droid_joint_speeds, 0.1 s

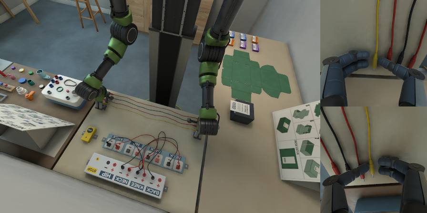R joints 18 -11 80 -11 -108 -16, 269 -302 1, -1 0 -100, 100 -2 -1, 18, tips 0 -18 130, 12 17 131, -12 17 130. L joints 14 -11 81 -11 -108 -15, 273 288 1, 0 0 -100, -100 3 0, 17, tips 0 18 129, 12 -17 131, -12 -17 131. Torso joints 813. Base. Camera 664 124 810, -52 -10 -85, -28 96 6

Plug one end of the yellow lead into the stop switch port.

[0.01, 0.03, -0.12, 0.00, 0.09, 0.01, 0.86, 0.000, 0.000, 0.000, 0.000, 0.000, 0.000, 0.000, 0.000, 0.000, 0.00, 0.03, -0.13, 0.01, 0.09, 0.02, 0.86, 0.000, 0.000, 0.000, 0.000, 0.000, 0.000, 0.000, 0.000, 0.000, -0.001, 0.000, 0.000, 0.00]
